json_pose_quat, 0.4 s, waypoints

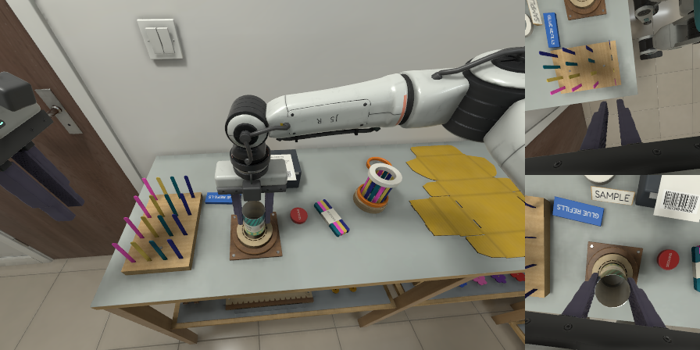R 419 -16 903, 0 0 -100, -5 -100 0, 53. L 379 291 1046, 0 0 -100, -100 3 0, 18. Base. Camera 150 -8 1323, 69 -7 -72, -11 -99 0
{"right": {"position": [0.419, -0.016, 0.903], "rotation": [0.001, 1.000, -0.026, 0.000], "gripper": 0.053}, "left": {"position": [0.379, 0.291, 1.046], "rotation": [0.002, 0.696, -0.718, 0.000], "gripper": 0.018}, "base": [0.000, 0.000, 0.000]}

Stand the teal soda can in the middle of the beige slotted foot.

{"right": {"position": [0.418, -0.016, 0.898], "gripper": 0.051}, "left": {"position": [0.379, 0.290, 1.046]}}
